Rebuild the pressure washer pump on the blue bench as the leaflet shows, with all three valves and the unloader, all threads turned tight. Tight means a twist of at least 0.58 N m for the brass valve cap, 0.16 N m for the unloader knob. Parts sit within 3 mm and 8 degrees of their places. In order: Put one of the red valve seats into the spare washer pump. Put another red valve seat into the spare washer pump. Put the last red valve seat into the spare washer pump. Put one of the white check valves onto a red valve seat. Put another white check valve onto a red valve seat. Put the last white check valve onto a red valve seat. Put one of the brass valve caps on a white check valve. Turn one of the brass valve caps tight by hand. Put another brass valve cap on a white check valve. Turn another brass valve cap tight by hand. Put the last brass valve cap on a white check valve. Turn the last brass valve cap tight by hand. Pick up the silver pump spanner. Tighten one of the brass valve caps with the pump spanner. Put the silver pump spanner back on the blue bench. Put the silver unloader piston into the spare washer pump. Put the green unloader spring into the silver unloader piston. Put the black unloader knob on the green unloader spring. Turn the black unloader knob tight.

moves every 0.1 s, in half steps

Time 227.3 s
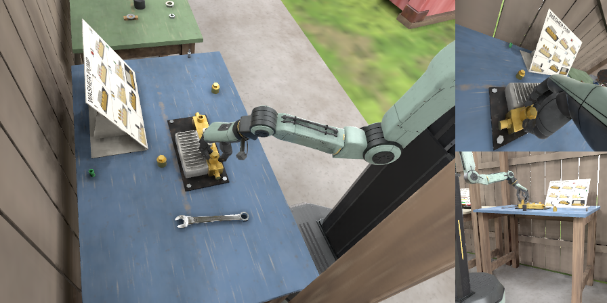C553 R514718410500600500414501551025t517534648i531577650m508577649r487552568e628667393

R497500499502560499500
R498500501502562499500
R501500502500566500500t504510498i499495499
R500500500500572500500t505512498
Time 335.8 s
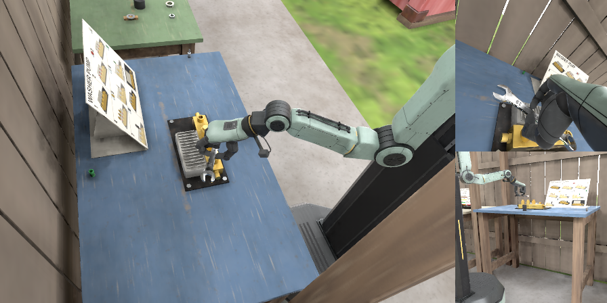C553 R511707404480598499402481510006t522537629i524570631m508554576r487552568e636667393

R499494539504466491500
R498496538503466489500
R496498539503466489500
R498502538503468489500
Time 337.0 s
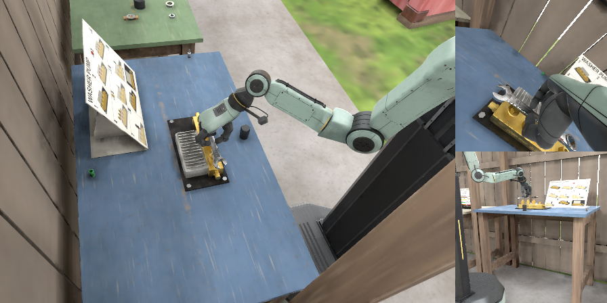C553 R510712418495600498406494466006t522537629i524570631m508554576r487552568e619665401

hold
R500502500
R502506499500502500500
R502510499
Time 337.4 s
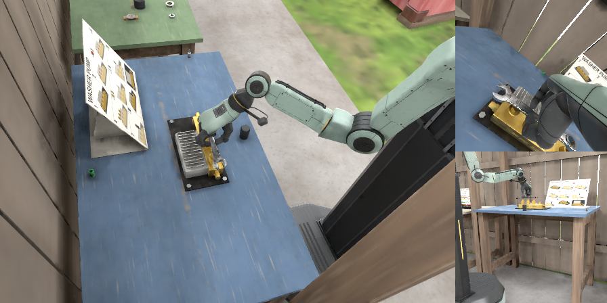C553 R510713418495600498406494467006t522537629i524570631m508554576r487552568e619665401

R499514498
R499512498
R500508500t500504498i501495497
Rt500501499i500498499
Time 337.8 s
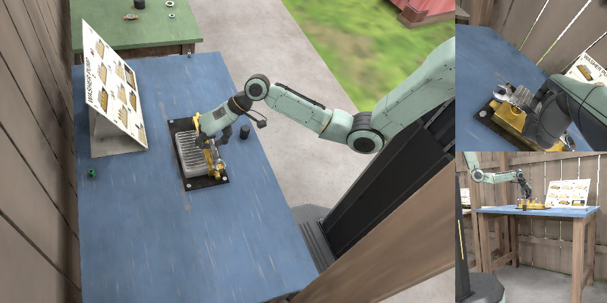C553 R510715418495600498406494467006t522537629i524570631m508554576r487552568e619665401

Rt500499500i500501500
R500500500500498500500
R500500500t500499500i500501500
R500496500t500498500i500502500
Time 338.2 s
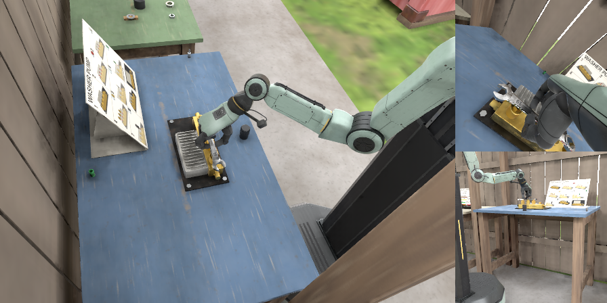C553 R510715418495600498406494466008t522536629i524571631m508554576r487552568e619665401

R500490500t500496500i499504500
R500482500t500494500i499508500m500499504r500499503
R500476500t500495500i499508499m500498508r500499506
R502474499t500498500m500498509r500499506
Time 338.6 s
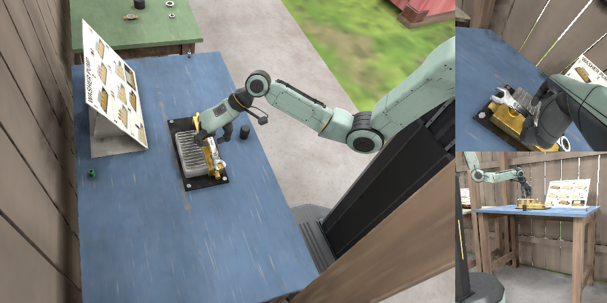C553 R510711418495600498406494466017t522530629i523580630m508553582r487551572e619665401

R500472500500502500500t500501500m500500507r500499506
R500476500i500501500m500500505r500498505
R500482500m500500504r500498505
R500492500
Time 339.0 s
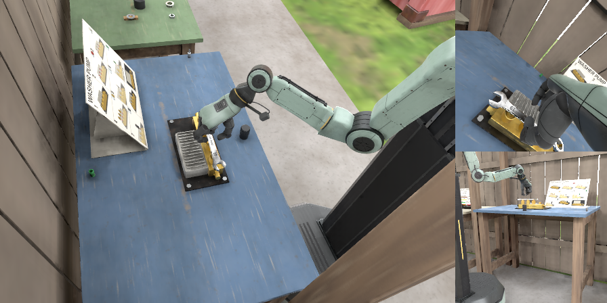C553 R510706418495600498406494467017t522531629i523581630m508552589r487549579e619665401

hold
hold
Rt500500502i500501503m500500501
Rt501494509i500510512m499501513
Rt501480518i501527519m498514538
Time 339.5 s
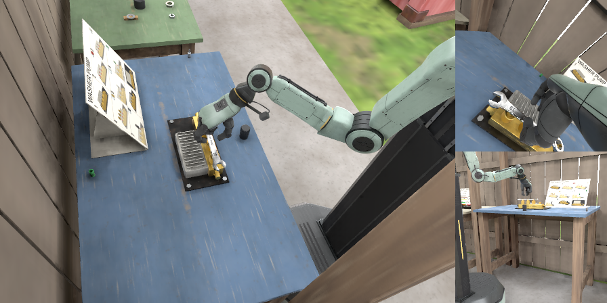C553 R510706418495600498406494467024t523527635i523588640m507552598r487548579e619665401

Rt499466518i505537515m499549555
Rt500467510i507527506m501563544
Rt497477500i506511500m502551519
Rt497489498i504506499m502527502
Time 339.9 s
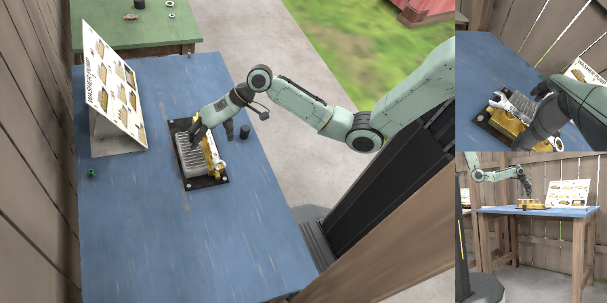C553 R510706418495600498406494467109t521490648i530621650m508615650r487548579e619665401

Rm501514500
Rm500508500
Ri500499500m500498500
R500502500t500504501i500497500m500492499
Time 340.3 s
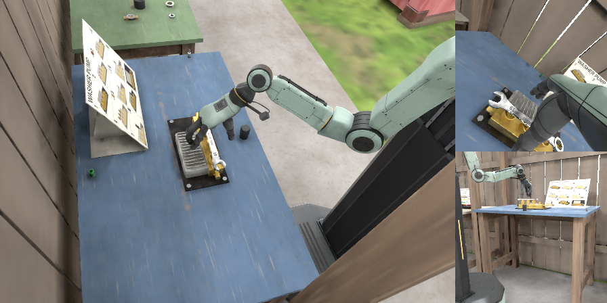C553 R510706418495600498406494467115t519487648i531621650m508622650r487548579e619665401

R500506500502502499500t500507501i500494500m500489500
R503508501t500510501i500494499m500489500
R503508501500502500500t500510500i500494498m500489500
R500508500t500510500i500493499m500489500
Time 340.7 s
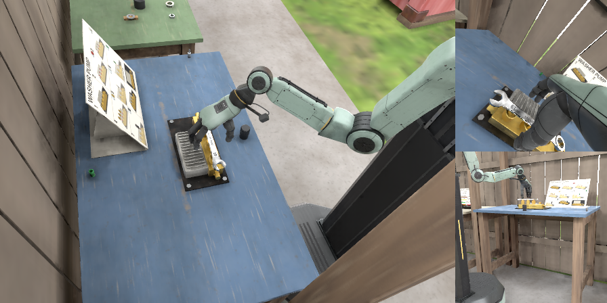C553 R511708418495600498405495468091t520500649i530612650m508608650r487548579e619665401

R500508500500502500500t500510500i500492500m500490500
R501508502t500511500i500490500m500490500
R503508501500502500500t500511500i500489500m500489500
R502506499t500510500i500489500m500489500
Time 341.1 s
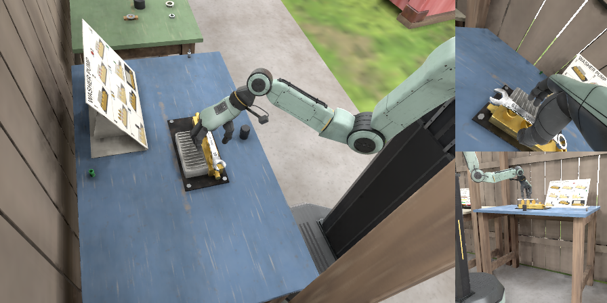C553 R511710419495600498405495470065t520513649i530600650m508594650r487548579e620665401

R500506500t500510500i500489500m500489500
R501506502500502500500t500510500i500489500m500489500
R501506502t500509500i500489500m500495500
R500506500t500510500i500490500m500495500
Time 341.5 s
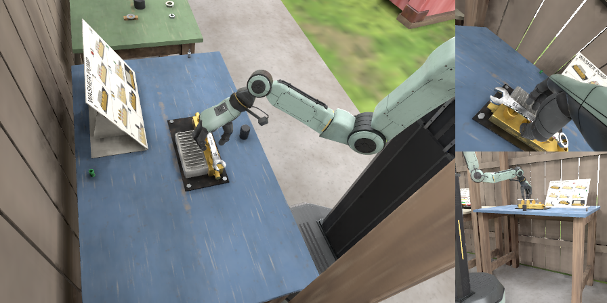C553 R511711419495600498405495471041t520525649i530585650m508583650r487548579e620665401

R500504500t500508500i500495500
R502504499501502502500t500504500i500497500
R502504499
R500504500t500505498i500496499m500497499r500500499
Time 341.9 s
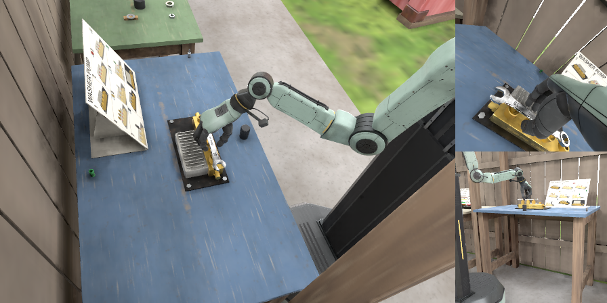C553 R511712419494600499404494472032t520530649i530581650m508581650r487548579e621665400

Rt500501500i500499500m501500500r500500501
R500502500m500501500
R500502500r500500501
hold
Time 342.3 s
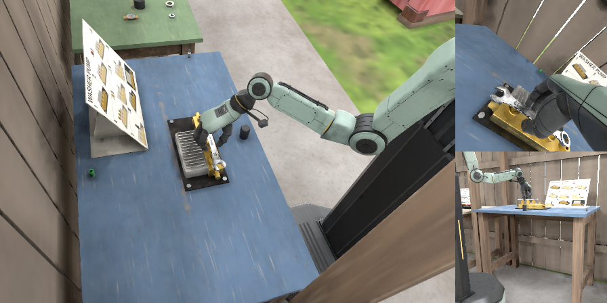C553 R511713419494600499404494472030t519531649i531580650m508581650r487548580e621665400

R500500500
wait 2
Rt500504500i500497500m500497500
R500502500t500506500i500495500m500494500
Rt500506500i500495500m500495500
Rt500505500i500495500m500495500
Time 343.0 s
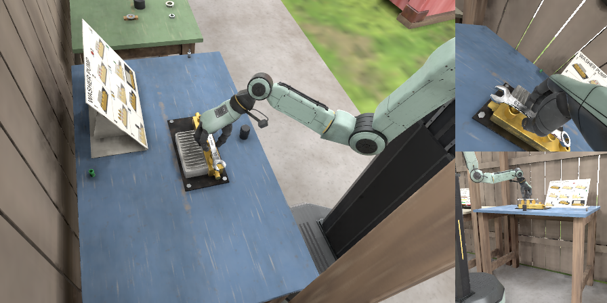C553 R511713419494600499404494472021t520536649i531576650m508576650r487548580e621665400

R500500500500498500500t500505500i500495500m500495500
Rt500505498i500498499m500498499r500500499
Rt501515495i499493497m500495497r500500497
Rt502524491i498489496m499491495r500500496
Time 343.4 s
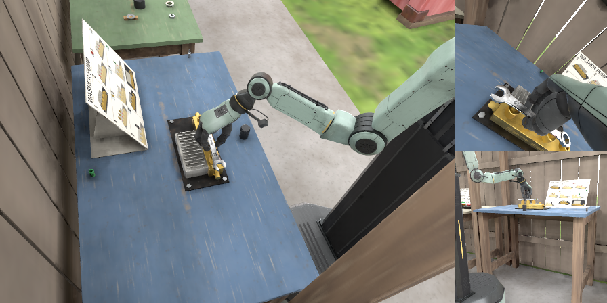C553 R511713419494600499405494471016t520539648i531574650m508574649r487548579e621665400

Rt503524491m499490495r500500496
Rt503524491i498488496m499489495r500500496
Rr500500497
Ri498487495r500500497
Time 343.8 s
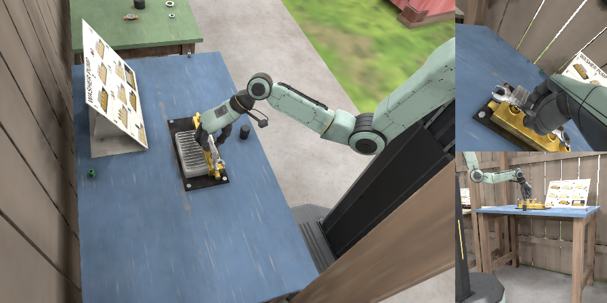C553 R511713419494600499405494471014t520541648i530574650m508574649r487548574e621665400

Rr500501497
Rt501513495i499493498m500494498r500501497
R503498501498500501500t501503500i500497500m500499501r500501497
R503498501497500506500t500496502i500500501m500502502r500501497
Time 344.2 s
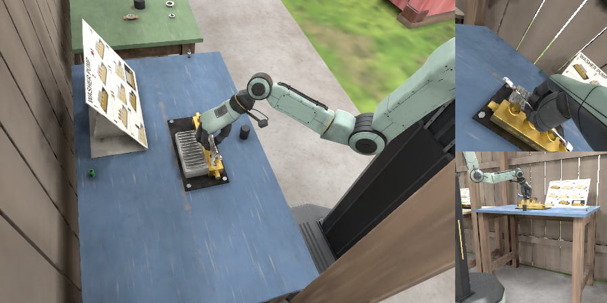C553 R511713419494600498405494471000t521555644i530567648m507566646r487550570e621665400

R503500501495500512500r500501497
R504500498495500516500t500498501i500498500m500500501r500501498
R504500498494500519500t500499501i500499500r499502499
R504502498494500522500t500498501i501500500m501500500
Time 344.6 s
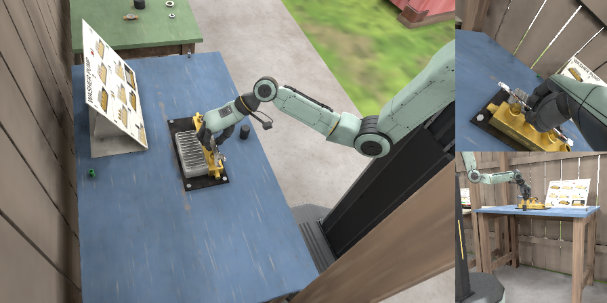C553 R511713418483598495406482471000t520550646i530567649m507567648r486551567e626666399

R504502498492500523500t500497502i501502501m501501501r500500501
R505504497492500523500t500497501m500502501r500499503
R504502498493500524500i500500501r500498504
R504504498493500524500r500499504
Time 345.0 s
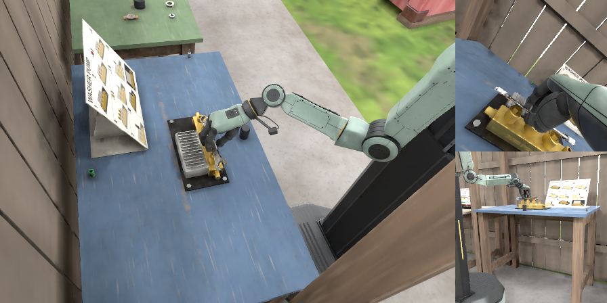C553 R511714418468594490410466472004t520546648i531569650m508569649r486551569e632667397

R503504501494500522500t499500500r500499503
R503504501494500519500t500499500r500499503
R503502501495500516500r500499503
R503504501496500514500i500500499r500499503
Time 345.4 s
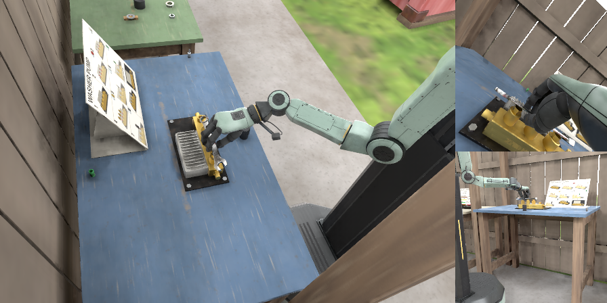C553 R511714418452587485417450474006t520544648i531568650m508569649r486549574e635667395

R502502499497500511500t500500501r500500503
hold
R500500500r500500502
Ri500500501
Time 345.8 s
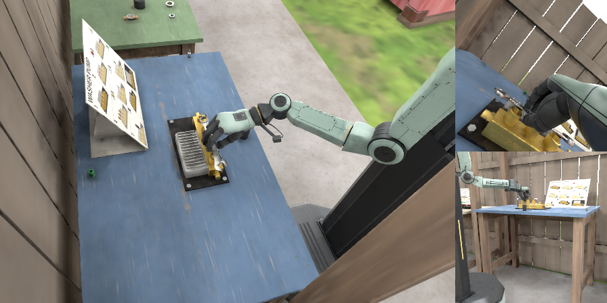C553 R511714418448584484420446475008t520542649i531569649m508569649r486549577e636667395

hold
Rt500501500
R500500500t500499500i500500499r500500499
Rm500501500
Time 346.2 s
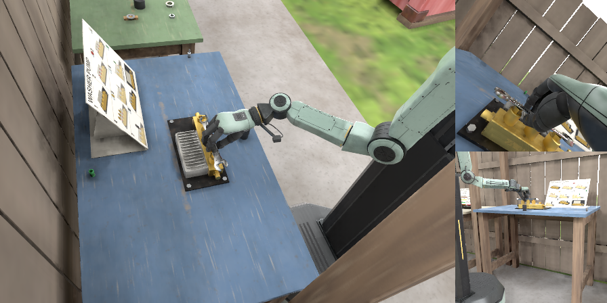C553 R511714418448584484420446475009t520542649i531569650m508569649r486549577e636667395

Rt500499500i500501499
R499500498t500499500i500502500m500502500
Rt500499500i500502500m500502500
R500500500t500495499i500505500m500505500
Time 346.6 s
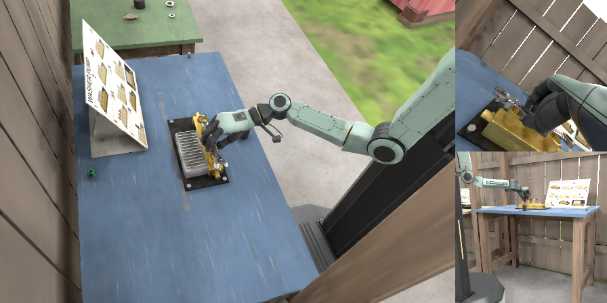C553 R511714417448584484420446475013t519539649i531571649m508572649r486549577e636667395

Rt500491499i500509500m500508500r500500502
Rt500487499i500512501m500511501
Rt500492500r500500502
Rm500505500
